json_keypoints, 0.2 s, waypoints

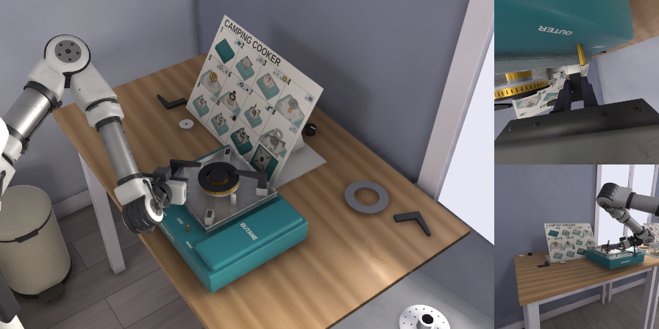R 618 -220 120, 91 19 -37, -21 98 0, 19. Base. Camera -215 -754 1089, 66 28 -70, 38 -93 -1
{"arm": {"points": [508.8, -243.3, 164.9, 621.8, -239.6, 120.1, 613.7, -201.3, 120.0]}, "base": [0.0, 0.0, 0.000]}

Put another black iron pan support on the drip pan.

{"arm": {"points": [508.9, -243.2, 157.0, 619.7, -229.8, 111.9, 615.5, -210.2, 111.9]}, "base": [0.1, -0.1, 0.000]}
